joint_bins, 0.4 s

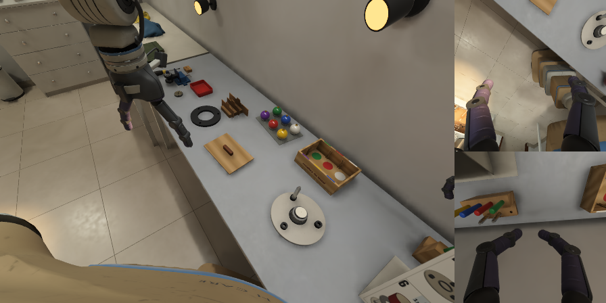R joints 104 43 -122 68 -69 9 72, 483 -463 1005, 11 -11 -99, 72 70 1, 27, tips 0 -22 146, 0 21 146. L joints 133 41 -105 124 -84 34 -99, 311 265 1174, 0 0 -100, 0 -100 0, 126, tips 0 75 146, 0 -74 147. Torso joints 600. Base. Camera 89 25 1464, 60 21 -77, 33 -94 0

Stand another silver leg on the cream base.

113 160 123 102 141 130 107 54 128 128 128 128 128 128 128 128 128 127 128 128 127 255 128 128 128 128 128 128 128 128 128 128
